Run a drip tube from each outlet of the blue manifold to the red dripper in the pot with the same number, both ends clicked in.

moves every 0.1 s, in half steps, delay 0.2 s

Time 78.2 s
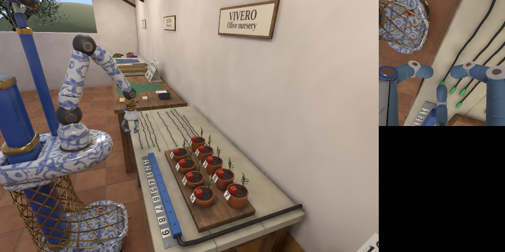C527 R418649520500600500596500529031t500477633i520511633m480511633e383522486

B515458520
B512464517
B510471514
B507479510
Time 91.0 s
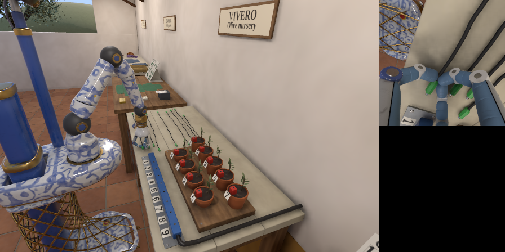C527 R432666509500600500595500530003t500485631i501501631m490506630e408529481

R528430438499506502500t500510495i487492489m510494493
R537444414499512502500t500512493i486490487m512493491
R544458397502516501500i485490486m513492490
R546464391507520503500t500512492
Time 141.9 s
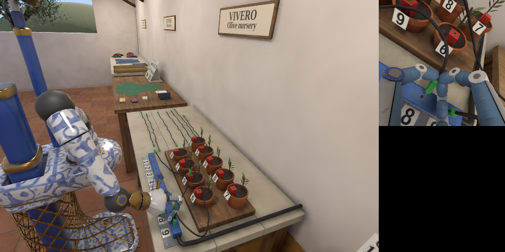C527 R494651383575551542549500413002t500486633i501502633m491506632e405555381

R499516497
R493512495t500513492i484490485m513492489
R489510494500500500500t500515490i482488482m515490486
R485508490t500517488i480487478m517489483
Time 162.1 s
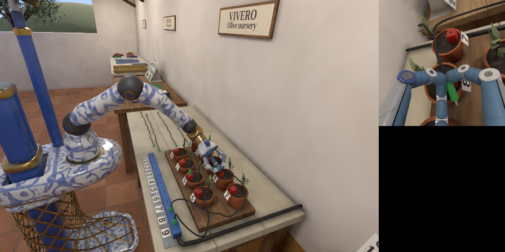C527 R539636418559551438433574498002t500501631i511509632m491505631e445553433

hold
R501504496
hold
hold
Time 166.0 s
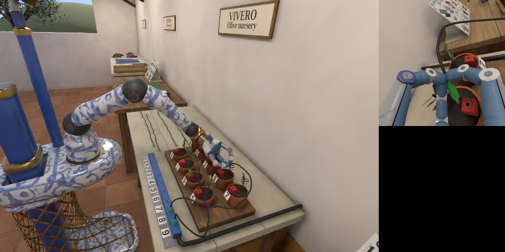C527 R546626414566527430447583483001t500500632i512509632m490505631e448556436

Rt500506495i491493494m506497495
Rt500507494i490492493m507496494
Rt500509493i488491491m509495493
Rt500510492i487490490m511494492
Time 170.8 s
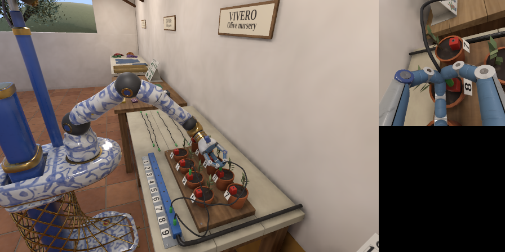C527 R539631417559550437434575498000t500496633i512499631m492501632e444551432

hold
R496540509
hold
hold
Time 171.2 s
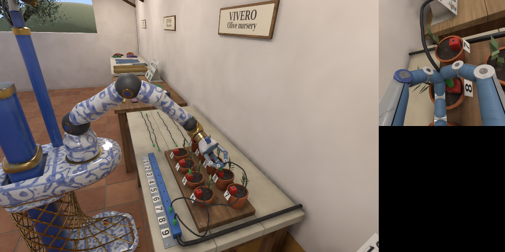C527 R540631417559550437434575498000t500496633i512498631m492501632e444551432

R495540502i473494476
hold
hold
hold
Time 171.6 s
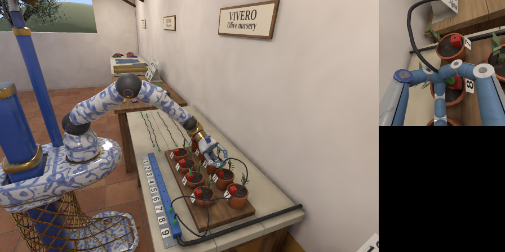C527 R540632419560550437434575498002t500496633i513496629m492501632e444551433

hold
R490518492
R486500486
R490500486
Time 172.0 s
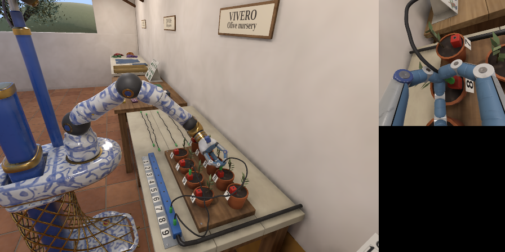C527 R539631419559551437434575498002t500496633i513496630m492501632e444551433

hold
R505500498t500520481i474493480m522488476
R513500501t500517485i477495485m519490481
R513502505t500513489i481497490m514492486
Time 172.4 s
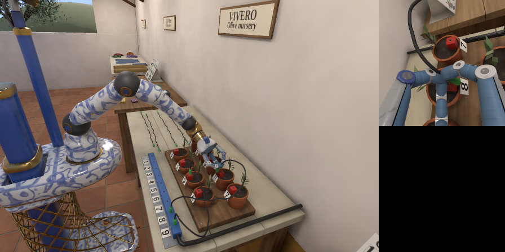C527 R538631417559551437433574498000t500500633i513500629m492504632e443550432

R509502510t500511491i484499493m511494490
R499502513
R492502510m512494489
R488502504
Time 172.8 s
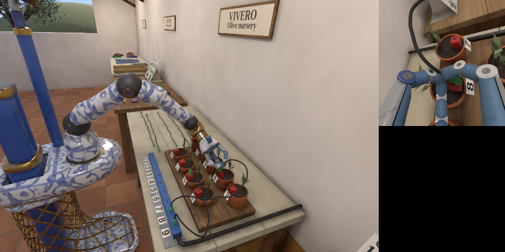C527 R540632418559552437433574498001t500500634i514500630m491504633e444551433

R488504498
R493502491
R496502488
R504506495
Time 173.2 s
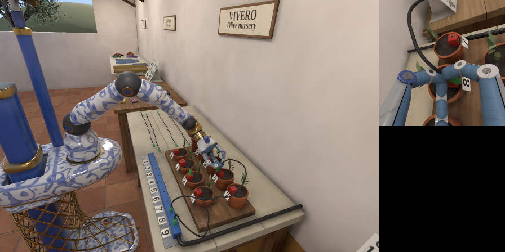C527 R538632418559551437433574498001t500500634i514500630m491505633e443550433

R509510504
R507514505
R502516501
R498516499t500512489i482497491m513493488
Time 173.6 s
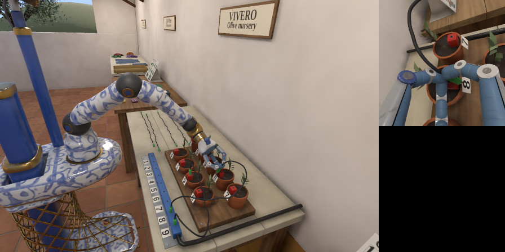C527 R539634418558552437433574498001t500500634i514500630m491505633e444551433

R500516500t500514487i479496489m516491485e505510493
R503512499t500516485i477494486m518490482
R505510498t500517482i474493483m520489479
Rt500519480i472492480m523488476
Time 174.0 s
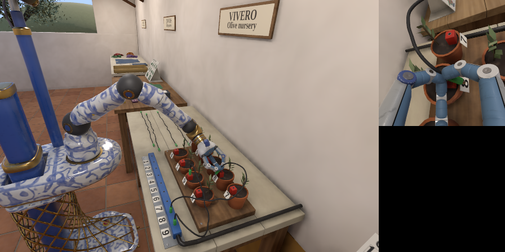C527 R538636418559551437433574498000t500500634i514500630m491504632e445552432

R504510500t500521478i471491477m524487473
hold
Rt500520479
hold
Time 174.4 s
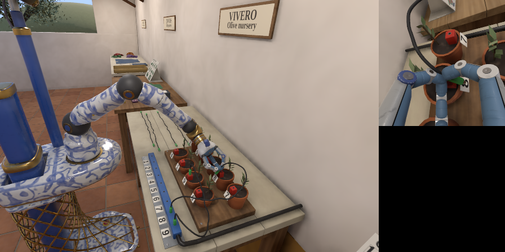C527 R538636418559551437433574498000t500500633i514501629m491504632e445553432

hold
hold
R504492500
R504472500
R504450500i471490478
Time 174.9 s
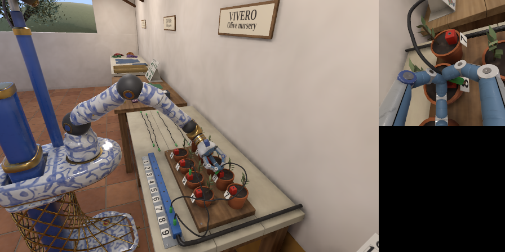C527 R539635418558552438433574498001t500501633i514501629m491505632e445552432

R500440500t500518481i472491480m523487476
R500448500t500515485i476493485m519489481
R500462500t500512488i480495490m515492486
R500480500t500510491i483497493m512494490e494494493
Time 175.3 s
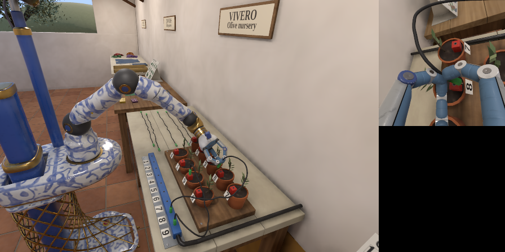C527 R539624418559552438433574498001t500501633i514501629m491505632e440546433

hold
hold
hold
hold
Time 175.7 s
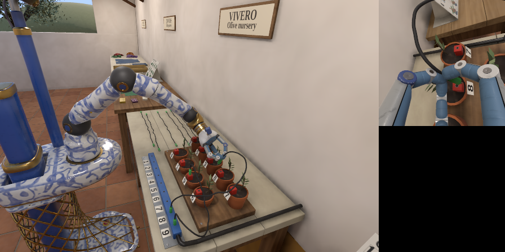C527 R539621418559551437433574498001t500500634i514501630m491505632e440545432

hold
hold
R496484499
R491466496
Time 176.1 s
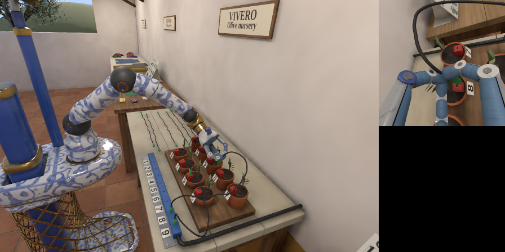C527 R539621418559551437433574498001t500500634i514501630m491505632e440545432

R482442495
R475424499502500501500
R455412506507504505500
R432412515509506510500t500511489i482497491m513493488
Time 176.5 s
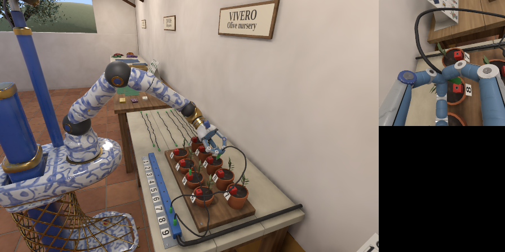C527 R535609418559552438433574498001t500500634i514501630m491505632e432538433

R412432529516510515500t500513487i479495488m516491485e422446507
R400454539523514519500t500515485i477494486m518490482
R397470546526516523500t500517483i475493483m521489479
R393480549528518523500t500518480i473492480m523487476
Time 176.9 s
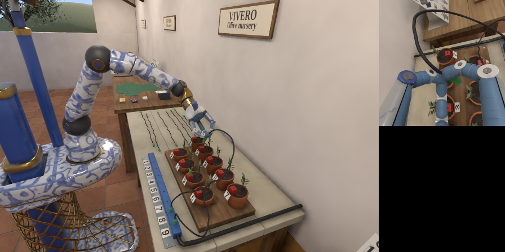C527 R517595424549564441427567511001t500500633i514501630m491505632e415525435

R394490554528518523500t500520478i471490477m524486473
R396496559530518522500
R402508566531520520500
R409522570531520520500t500519479
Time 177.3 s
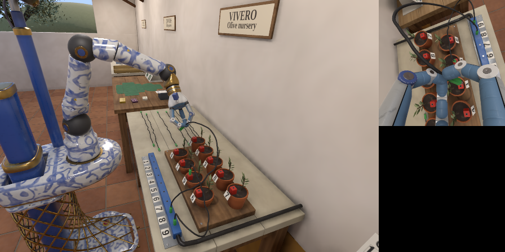C527 R493592436532581451421551533001t500501633i514501629m491505632e400519441

R421536577533518521500
R432548583533518519500
R445560584534518517500
R455568585535518515500e527506485
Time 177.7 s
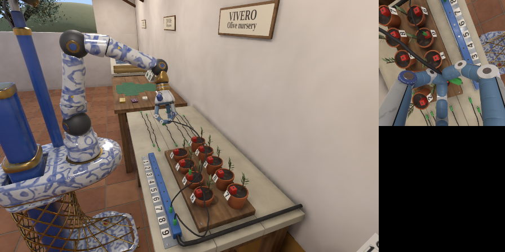C527 R475600454515594469421530554001t500501633i514501629m491505632e394517444

R461574586533518515500
R464578583530518511500
R467584582525518507500
R466586577519518505500
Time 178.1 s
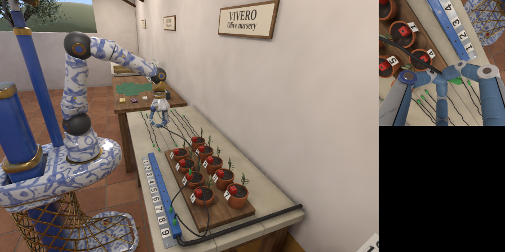C527 R466617473503600491428509568001t500501633i514501629m491505632e401519442

R469584563511516504500
R474582552506512502500
R478580541502508501500
R480580531500508500500
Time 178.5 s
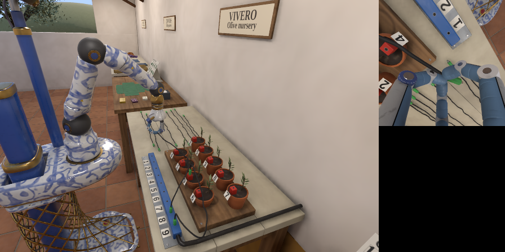C527 R459635487500600500436500577001t500501633i514501629m491505632e413524443

R480580524
R482578519501502498500
R484572513
R485566507
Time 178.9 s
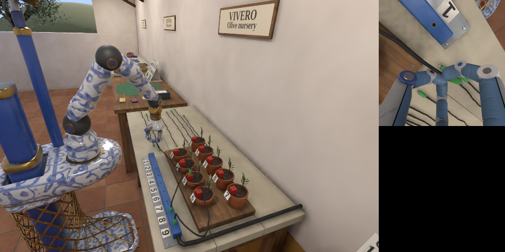C527 R455653493500600500439500579001t500501633i514501629m491505632e425530449

R487552501
R490540498
R491530496
R493524497t500518481i473490480m522487476
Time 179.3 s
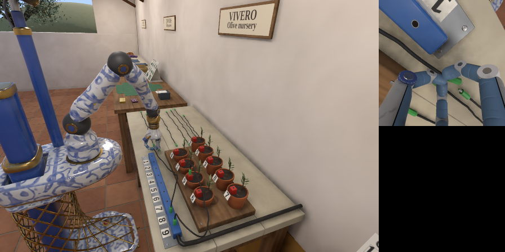C527 R452666494500600500439500579001t500501633i514501629m491505632e431536455

R494512498t500508489i480494488m515491484
Rt500489498i496503499m499500496
R501500498t500477501i508511503m487508500
Rt500475501i510515505m486510502
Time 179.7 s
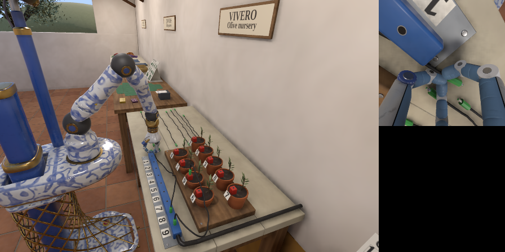C527 R451669494500600500439500579002t500498632i515499628m491504631e432537457

R500500500t500475501i510515504
Rt500490500i505506501
Rt500498500i501502500
Rt500503500
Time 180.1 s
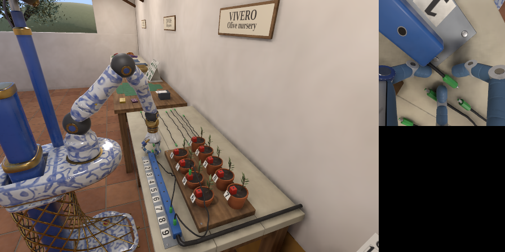C527 R451669494500600500439500579040t500470633i525514633m478513632e432537457

hold
hold
hold
hold
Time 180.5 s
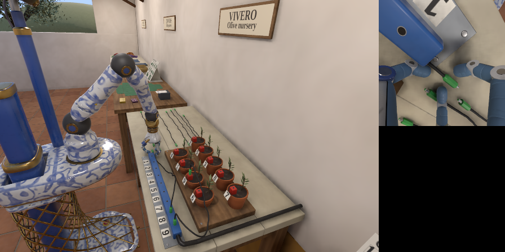C527 R451669494500600500439500579039t500473633i524514633m477514633e432537457

hold
R503496503500472500500t500504500i496497500m503498500
R506496507500448500500t500503499i496497498m504497498
R505508504500462500500t500501500i498499500m502499500
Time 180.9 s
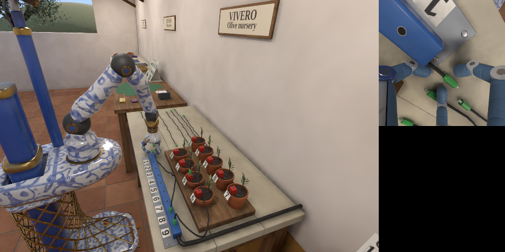C527 R451669494500600500433500574037t500474633i523514633m477513633e433537456

R502518501500486500500i498499499m502499499
R500514500t500504498i494497497m506497497
R498508499t500503501i497498501m503498501
Rt500503502i497499502
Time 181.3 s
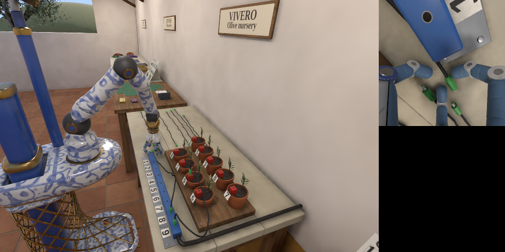C527 R452670494500600500421500561030t500476631i519511631m481511631e435539456

Rt500502503i498499503m501499503
Rt500502502i497499502m502499502
R500508500t500503501i497498501m503499501
Rt500504501i496498501m503498501
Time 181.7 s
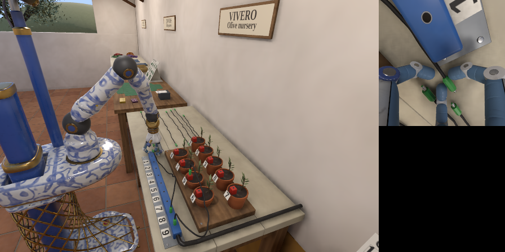C527 R452670495500600500421500561022t500480632i516509632m484509632e434539456

Ri499500501m503498501
Rt500503501i501501501m499501501
Rt500503501
Rt500503501
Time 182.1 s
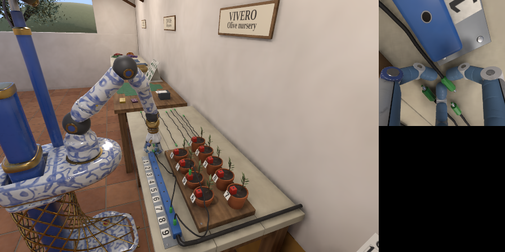C527 R452670495500600500421500561016t500485632i514508632m486508631e435539456

Rt500503501
Rt500503501
Rt500503501
Rt500503501
Rt500503501
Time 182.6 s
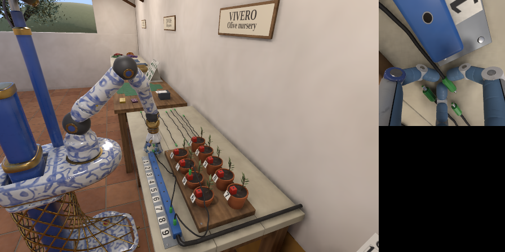C527 R452670494500600500421500561014t500488631i514509631m486509631e435539456

Rt500503501
Rt500503501
Rt500503501
Rt500503501
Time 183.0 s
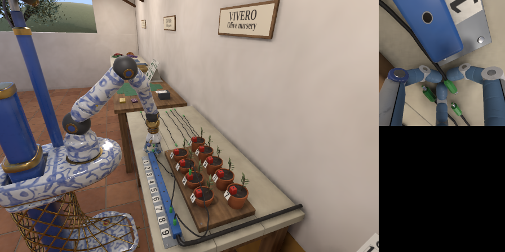C527 R452670494500600500421500561011t500492631i514508631m486508631e435539456

Rt500503501
Rt500503501
Rt500503501
Rt500503501
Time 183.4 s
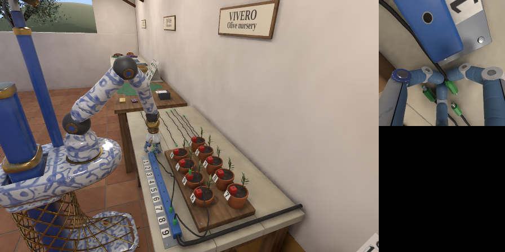C527 R452670494500600500421500561010t500496631i514509631m486509631e435539456

Rt500501500i499499500m501499500
Rt500504497i493495496m507495496
Rt500508494i487492492m513492492
Rt500509493i486491490m513492491
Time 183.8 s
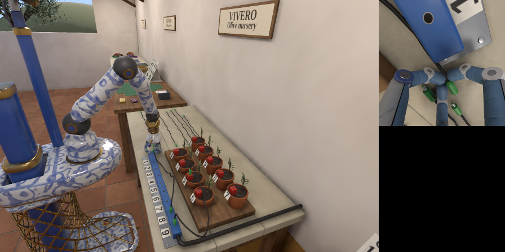C527 R452670494500600500421500561008t500497631i514509631m486509631e435539456

Rt500509494
hold
Ri488491492
hold
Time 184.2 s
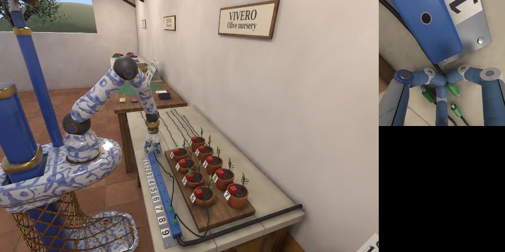C527 R452671494500600500421500561001t500499629i511508629m491505629e435539456

R499500502
R499486502
R500466500t500509494
R497436497i487491491m510494493e467468462
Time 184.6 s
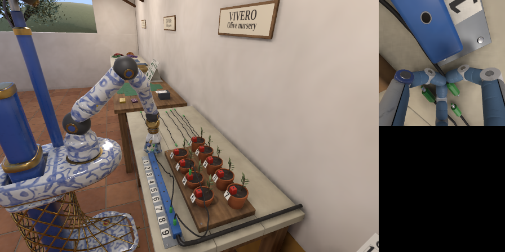C527 R452669495500600500421500561001t500499630i511508630m491505629e434539456

R492412493
R482394485502500501500
R475384476t500510493i487490490m511494492
R477380464499498502500
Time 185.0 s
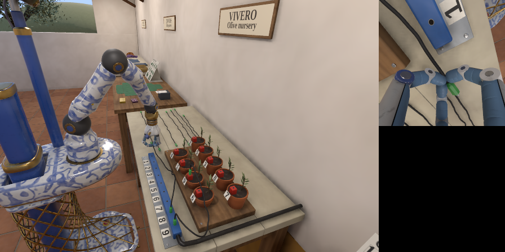C527 R449648492501600500421501561001t500499630i511509631m491505630e422528446

R484382453499496502500
R494388442496494500500i486490490
R504396433492494499500
R517404427489494496500e382496596
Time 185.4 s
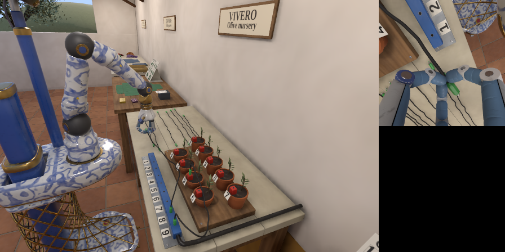C527 R446626482502600498419502559001t500500631i511509631m491505630e390516446

R525410422485492494500e428506560
R533414412481492493500t500510492e461506530
R539420410480492490500e480504518
R543426409478492490500e493502508
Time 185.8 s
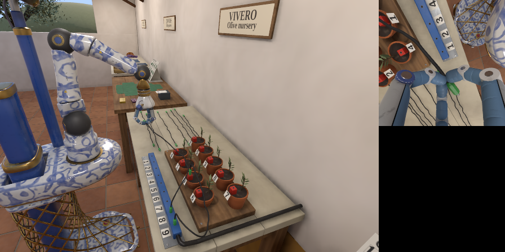C527 R452606465507599488416512554001t500499631i511509631m491505630e371516462

R546430406476492489500e504500500
R555436405477494487500e514498490
R562444406477494487500e525494480
R570454405477494487500e537494465
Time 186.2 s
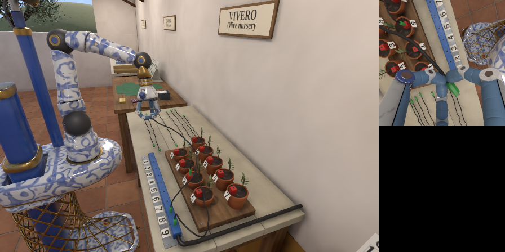C527 R462590444516595474415527545001t500499631i511509631m491505630e372516461

R579464406478492485500
R584476408478492485500
R589486412478492485500
R594494416479492483500
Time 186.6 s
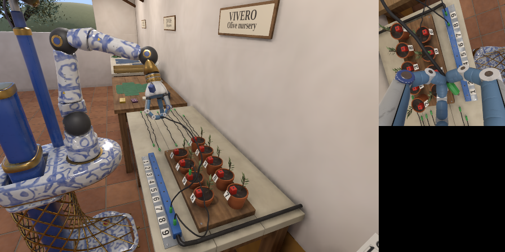C527 R479582424526588461416541535001t500499631i511509631m491505630e382515450

R596498417479492483500
R597502419479492483500
R601510427479492481500e568528434
R605526444479492481500
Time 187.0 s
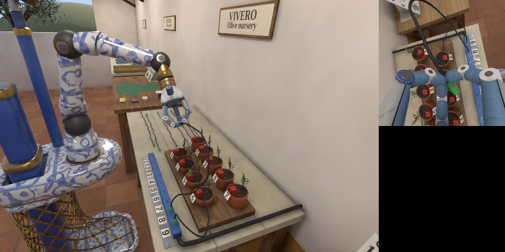C527 R500580405537578450419554523001t500499631i511509631m491505630e396518434

R609544462481492482500
R603564494481492482500
R592580522479492481500
R577588544482492485500
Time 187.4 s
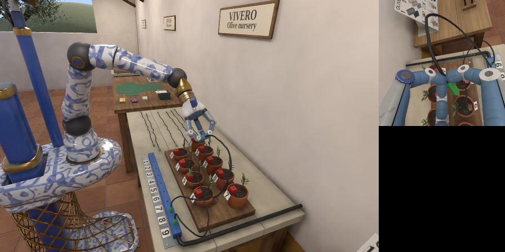C527 R523589396549566442425565511001t500499631i511509631m491505630e414528424

R568592558486494486500e584556510
R564592563489496489500e582564514
R559588559491496490500e577568523
R544580547
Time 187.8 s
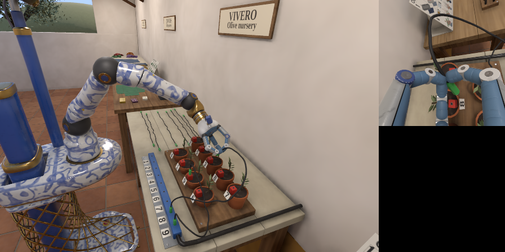C527 R539608407556555438431572501001t500499631i511509631m491505630e433540427

R528570532
R514554518
R506538507498498499500
R499520502
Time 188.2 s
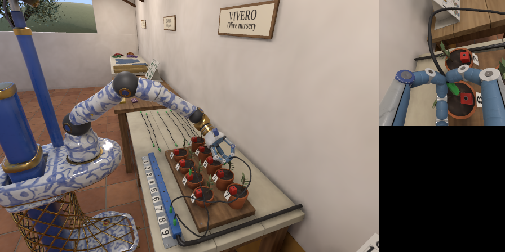C527 R546623414558552437433574499001t500499631i511509631m491505630e443551431

R498506499
R500500500
hold
R500500500
